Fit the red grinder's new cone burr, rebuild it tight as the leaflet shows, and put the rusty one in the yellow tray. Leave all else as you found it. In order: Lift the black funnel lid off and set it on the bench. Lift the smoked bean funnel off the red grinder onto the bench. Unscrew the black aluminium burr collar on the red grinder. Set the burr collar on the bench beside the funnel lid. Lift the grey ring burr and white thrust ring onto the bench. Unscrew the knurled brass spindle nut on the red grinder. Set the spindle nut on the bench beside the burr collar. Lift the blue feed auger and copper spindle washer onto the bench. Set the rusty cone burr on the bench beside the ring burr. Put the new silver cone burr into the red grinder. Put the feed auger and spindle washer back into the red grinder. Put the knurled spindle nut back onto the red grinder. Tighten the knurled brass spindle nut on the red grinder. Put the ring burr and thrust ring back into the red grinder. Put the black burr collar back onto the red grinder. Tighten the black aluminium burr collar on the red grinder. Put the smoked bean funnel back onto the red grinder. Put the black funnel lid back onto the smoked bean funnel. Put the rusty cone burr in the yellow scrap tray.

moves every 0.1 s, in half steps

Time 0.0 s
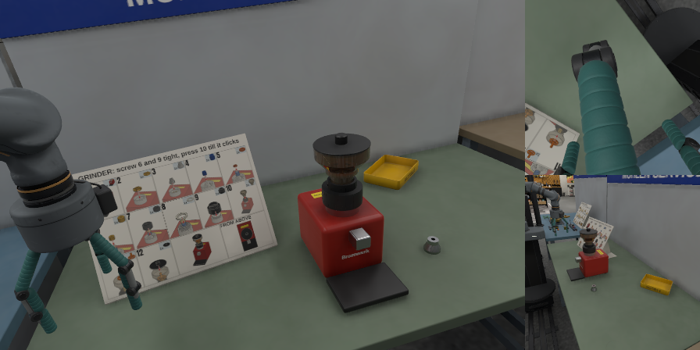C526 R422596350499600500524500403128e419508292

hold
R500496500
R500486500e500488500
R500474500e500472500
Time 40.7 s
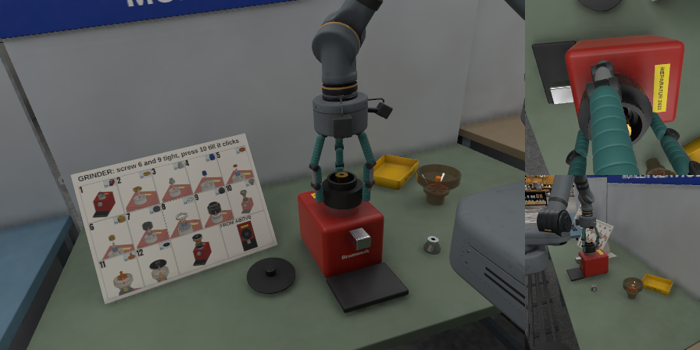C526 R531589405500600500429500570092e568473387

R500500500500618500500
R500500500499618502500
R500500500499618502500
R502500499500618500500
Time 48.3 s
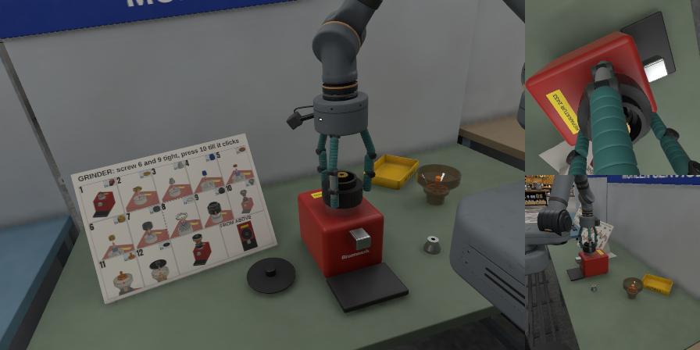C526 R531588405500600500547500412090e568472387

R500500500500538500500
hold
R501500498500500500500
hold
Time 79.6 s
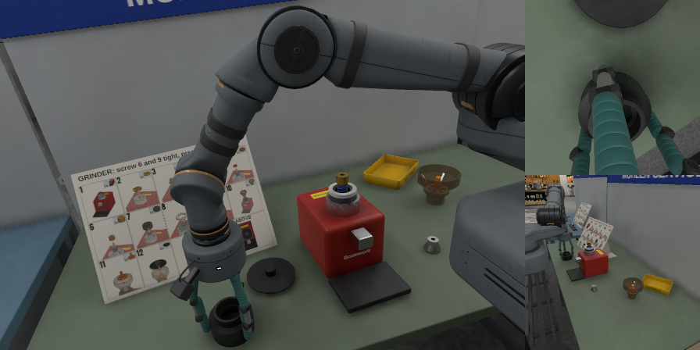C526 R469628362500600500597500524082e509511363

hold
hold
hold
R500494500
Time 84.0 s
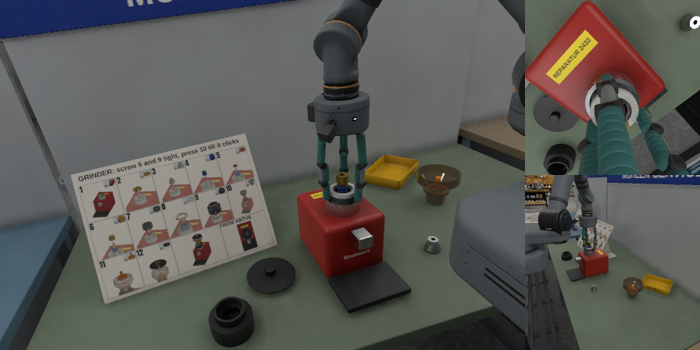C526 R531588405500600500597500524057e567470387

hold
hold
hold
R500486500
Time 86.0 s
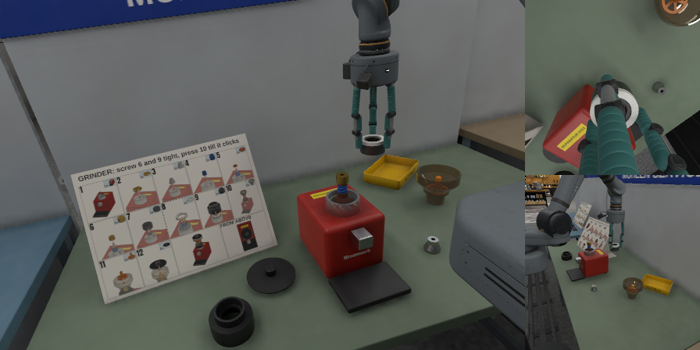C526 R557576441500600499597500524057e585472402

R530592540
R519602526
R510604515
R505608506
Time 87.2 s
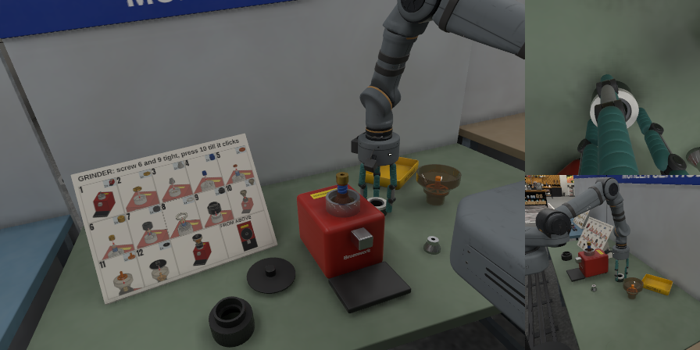C526 R563628450500600501597500524057e577502426

R500498500
hold
hold
hold
R500500500500500500513
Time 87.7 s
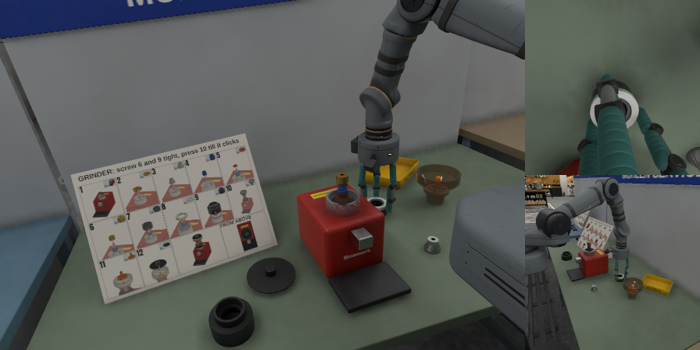C526 R563628450500600500597499524057e577502425

hold
hold
hold
hold
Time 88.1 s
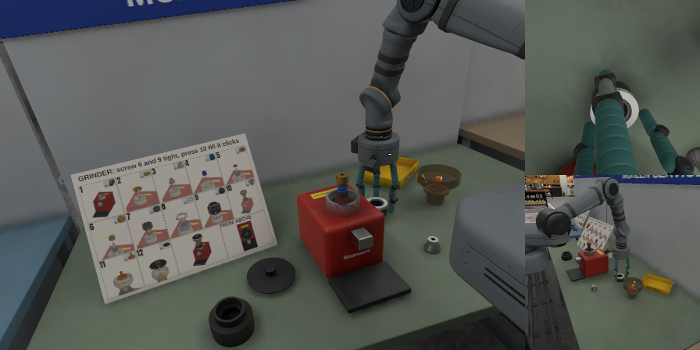C526 R563628450500600500597499524070e577502425

R500480500
R500454500
R501428498500508500500
R501410498498518499467
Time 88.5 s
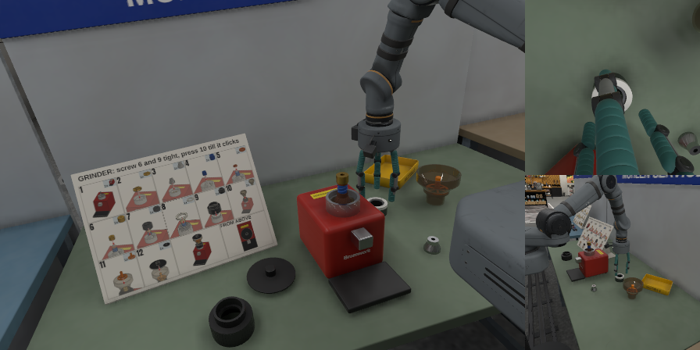C526 R563616450500600501598500520070e579495422

R500400500498536499500
R498396499500558500500
R494396492500570500500
R492400485498570499500
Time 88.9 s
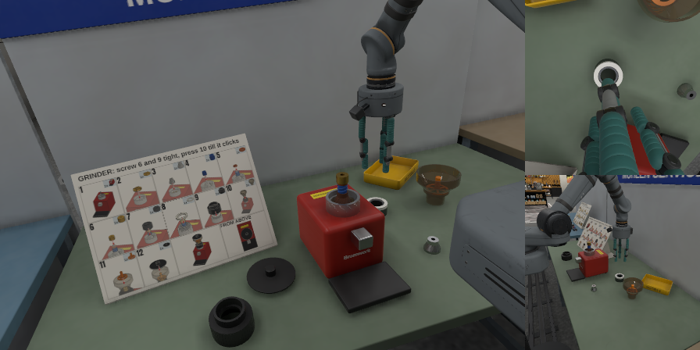C526 R563593449499600501597501477043e583480413

R482402476498572499500
R474408468499572498500
R464418452499570498500
R455432439498570499500
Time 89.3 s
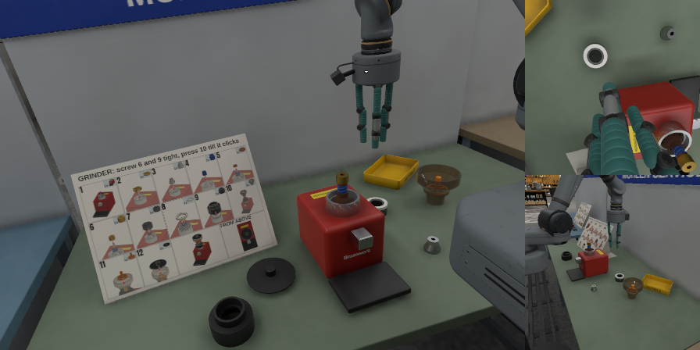C526 R558576442500600500577500436037e584469400

R448450429498570499500
R442466421498572499500
R436482417500572500500
R437494415500570500500
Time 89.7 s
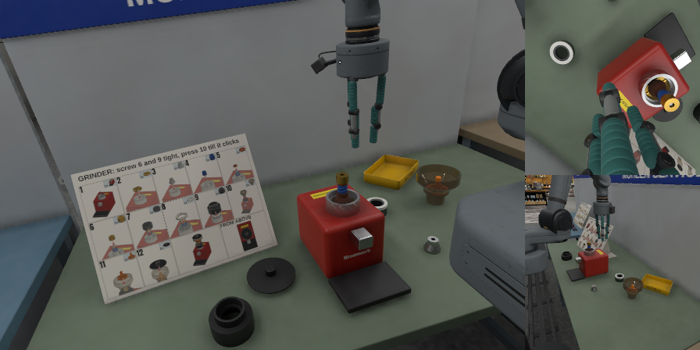C526 R546568425500600501533501406037e580464387

R440508418498568499500
R441518423498568499500
R452522436498558499500
R464522450498546501500e474502490
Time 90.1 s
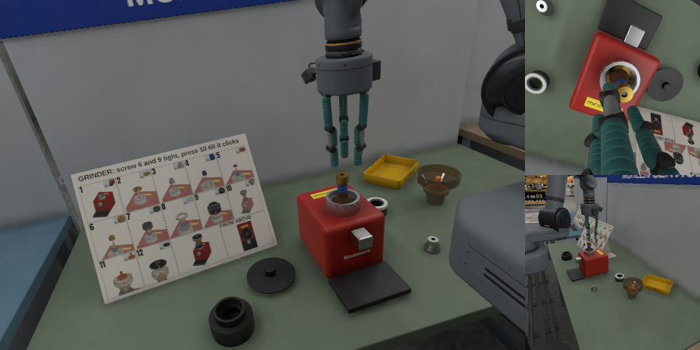C526 R533572407501600500481500402037e572463380

R479516471499528502500e486502498
R495506490
hold
hold
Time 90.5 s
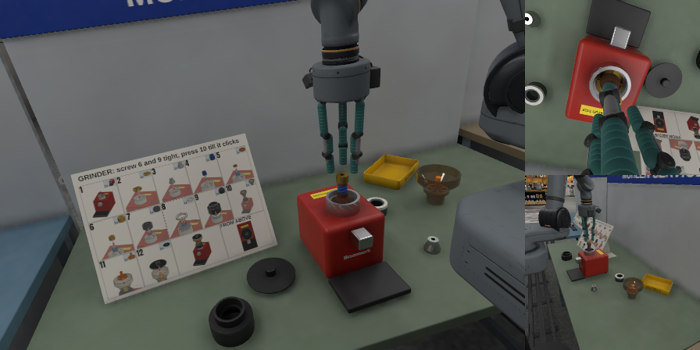C526 R531573405500600500473500404037e571463379

R500526500498514499500
R500548500500526500500
R499536502500518500500
R500512500
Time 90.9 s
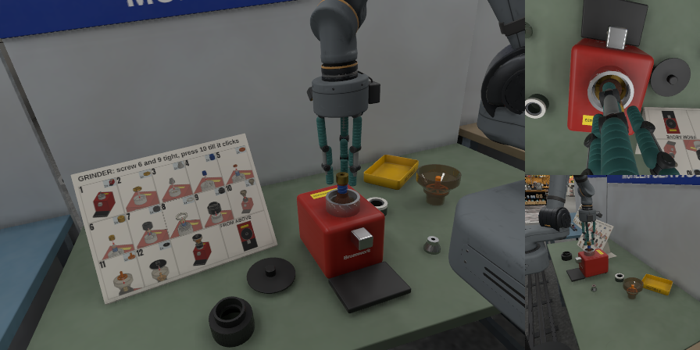C526 R531580405500600500462500408037e566464382

hold
R501498498500500500476
hold
R499500502
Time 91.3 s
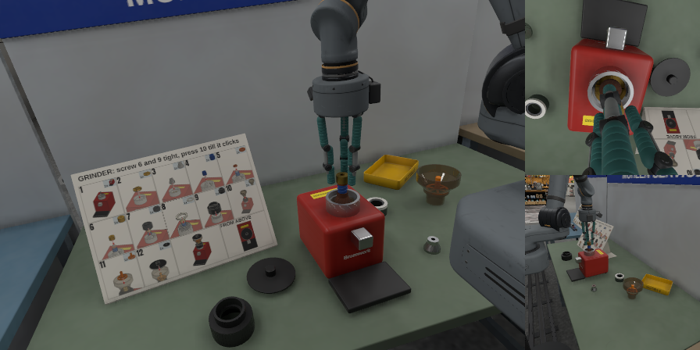C526 R531580405500600500461500408029e566464382

hold
hold
R501500498
hold
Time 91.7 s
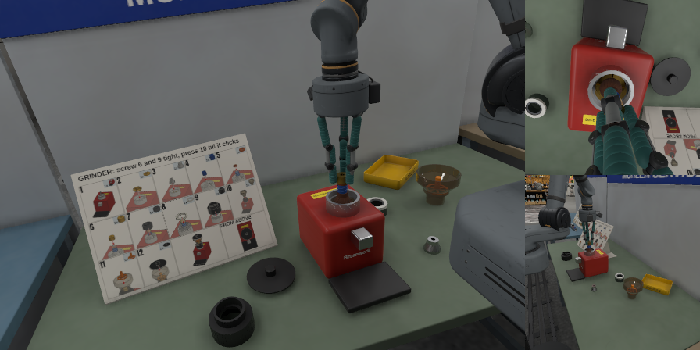C526 R531580405500600500462500408023e566465382

hold
hold
hold
R501500498500452500500
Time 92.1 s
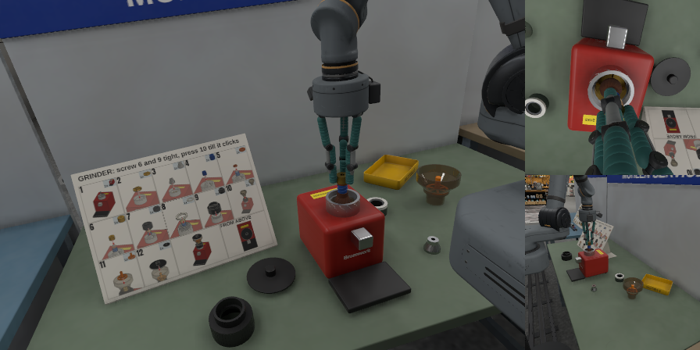C526 R531580405500600500465500406023e566465382

R501500498500404500500
R501500498500382500500
R500500500498382499500
R500500500498384499500
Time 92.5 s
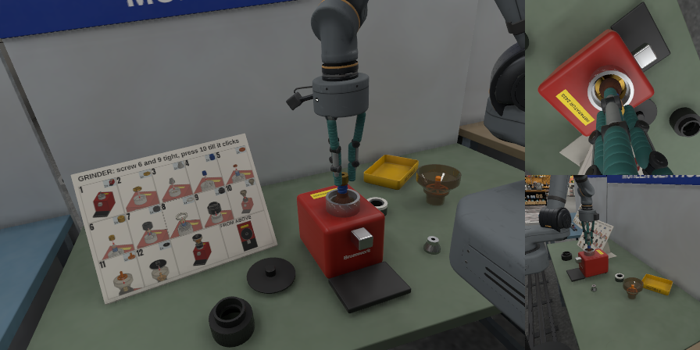C526 R531580405500600500548500412022e568465383

R500500500500386500500
R500500500500384500500
R500500500498384499500
R500500500498384499500
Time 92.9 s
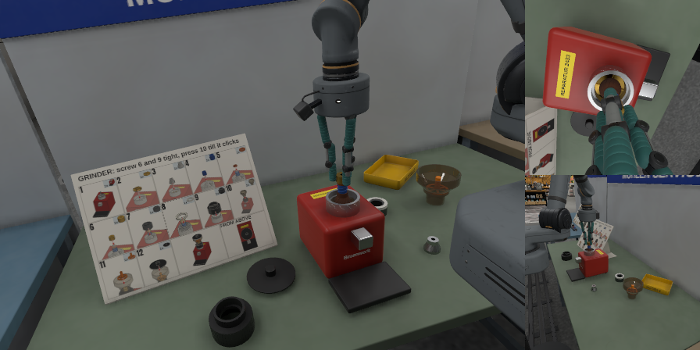C526 R531580405500600500595500470022e569466383

R500500500500384500500
R500500500500384500500
R500500500499384498500
R500500500501386498500
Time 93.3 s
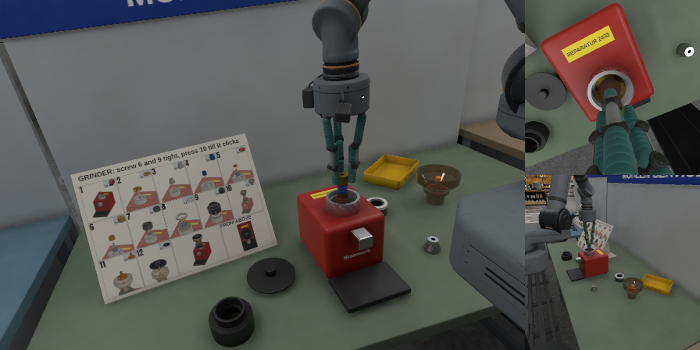C526 R531580405500600500578500563022e570466384

R500500500500384500500
R498500499500382500500
R498500499500384500500
R498500499498386499500
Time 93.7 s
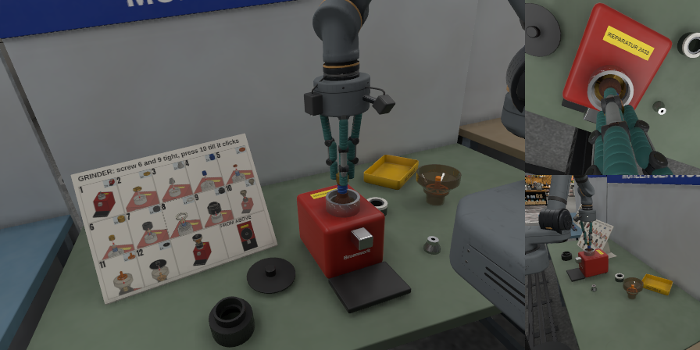C526 R531580405500600500502500600022e571467384

R498500499501384498500
R498500499500384500500
R498500499500382500500
R499500498501384498500
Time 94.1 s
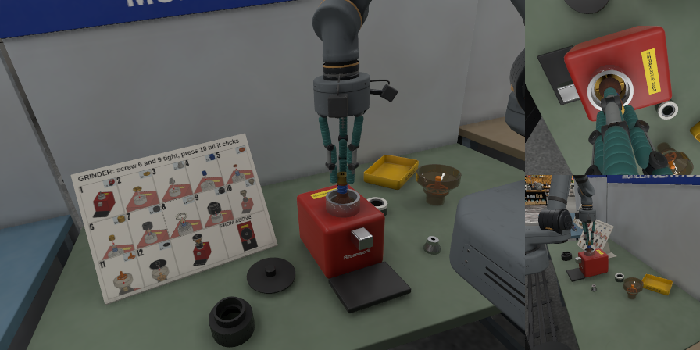C526 R531580405500600500424500565022e571467384

R499500498501384498500
R499500498500384500500
R501500498500382500500
R501500498501384498500
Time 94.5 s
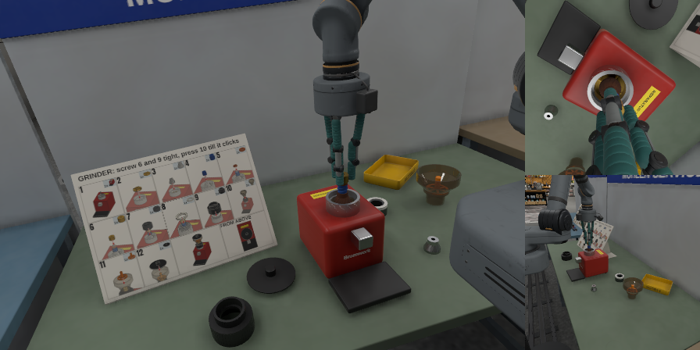C526 R531579405500600500401500483022e572467384

R501500498501392498500
R501500498500434500500
R501500498500478500500
R501500498501496498500
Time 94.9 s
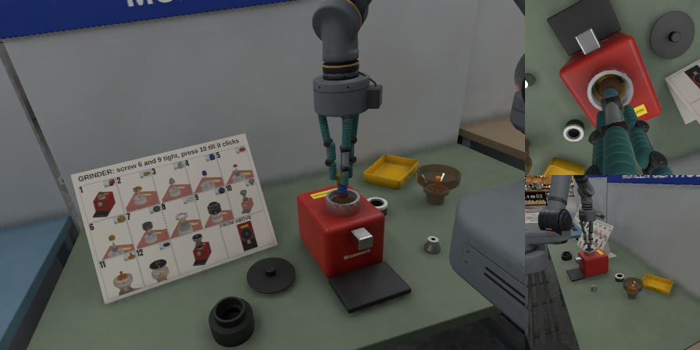C526 R531579405500600500416500446022e572468384

hold
hold
R501500498500502500510
R501500498500502500509
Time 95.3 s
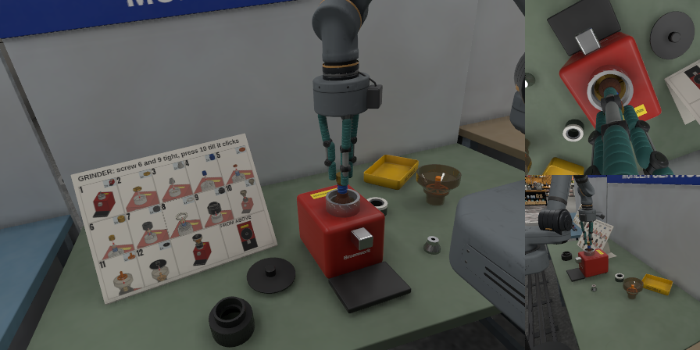C526 R531579405500600500416500446027e572468384

hold
hold
R499500502500508500500
R499500502500550500500
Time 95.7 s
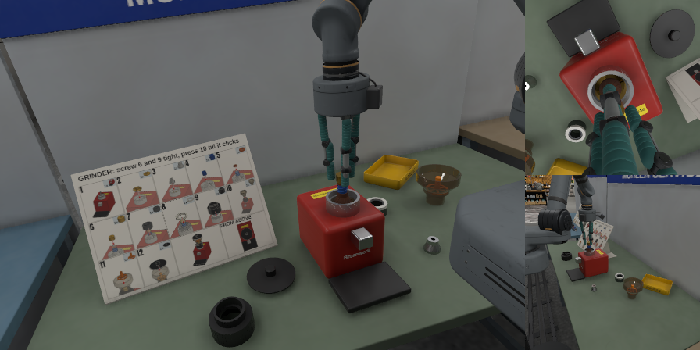C526 R531579405500600500412500452032e572468384

R500500500500594500500
R500500500500614500500
R500500500500620500500e502504501
R500500500500620500500
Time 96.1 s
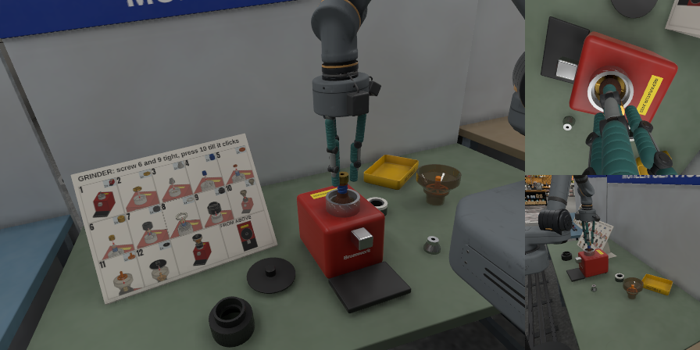C526 R531580405500600500406500534032e572468384

R502500501500620500500
R500500500500620500500
R500500500500620500500
R500500500500618500500
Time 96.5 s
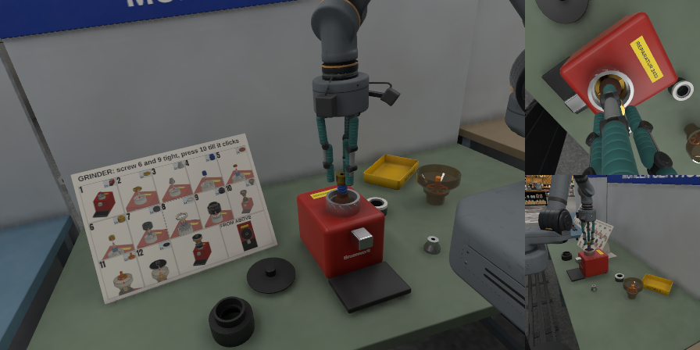C526 R531579405500600500468500595032e571467384

R500500500500618500500
R500500500502620501500
R498500499502620501500
R500500500500618500500
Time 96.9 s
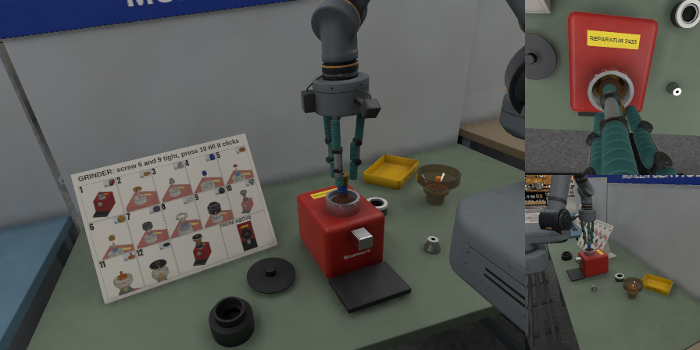C526 R531579405500600500555500584032e570467384

R500500500500618500500
R500500500502618501500
R501500498502618501500
R501500498500620500500
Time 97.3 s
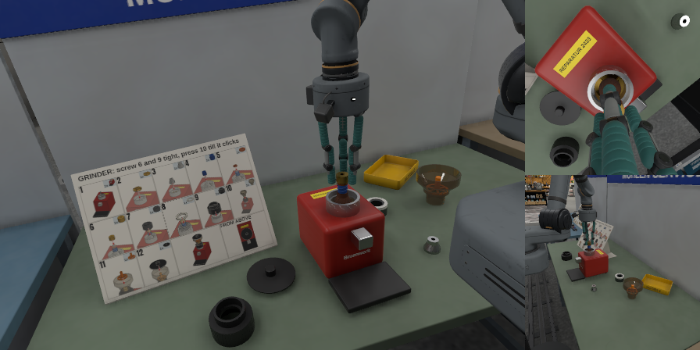C526 R531579405500600500600500510032e569466383

R500500500500620500500
R499500502502618501500
R500500500502618501500
R500500500502618501500
